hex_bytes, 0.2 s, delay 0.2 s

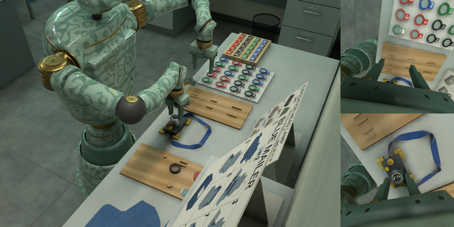R 7 975 1047, 0 100 0, 74 0 -68, 41. L 131 897 1263, 0 100 0, 86 0 -50, 68. Base. Camera 1049, -1 68 73, 100 2 0

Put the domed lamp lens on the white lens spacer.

6FD90E7838017FF6EB9FC800800800800800800623800800800
